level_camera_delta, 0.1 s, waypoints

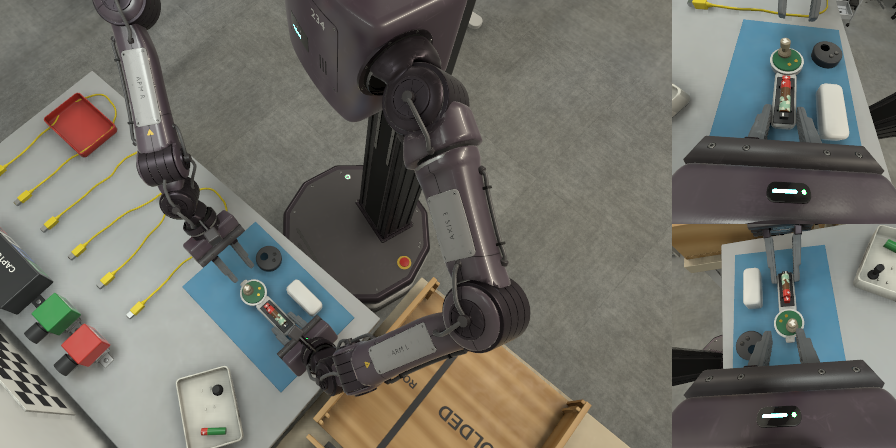R -196 1108 330, 46 77 -45, -71 0 -71, 34. L -101 1161 222, -54 64 54, 71 -1 71, 35. Base. Camera 2033, 1 93 36, 100 -1 0

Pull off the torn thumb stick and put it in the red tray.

R500510480499500500498 L500500500500499501465 B499501500
